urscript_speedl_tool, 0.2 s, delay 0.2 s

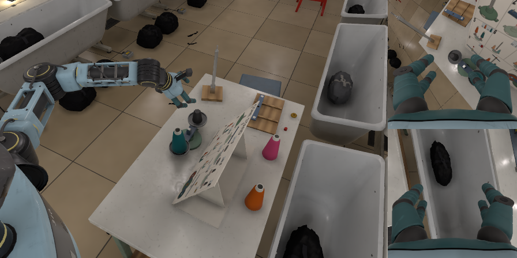R 276 811 137, 58 77 26, 73 -36 -58, 106, tips 18 -61 131, 19 61 131, -19 61 131, -19 -61 131. L -10 631 742, 48 73 48, 30 38 -87, 66, tips 19 41 131, 19 -41 131, -19 -41 131, -19 41 131. Base. Camera 942, 2 74 67, 100 -3 0

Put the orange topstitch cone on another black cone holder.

speedl(in_tool([0.112, -0.111, 0.010, 0.20, 0.10, 0.13]), a=5) # right
rq_move(75) # right
set_thumb([0.000, 0.027, 0.001]) # right
set_index([0.000, -0.029, 0.001]) # right
set_middle([0.000, -0.028, 0.001]) # right
set_ring([0.000, 0.023, 0.001]) # right
speedl(in_tool([0.000, 0.000, 0.000, 0.00, 0.00, 0.00]), a=5) # left
rq_move(105) # left
set_thumb([0.000, 0.000, 0.000]) # left
set_index([0.000, 0.000, 0.000]) # left
set_middle([0.000, 0.000, 0.000]) # left
set_ring([0.000, 0.000, 0.000]) # left
set_base([0.000, 0.000, 0.00])
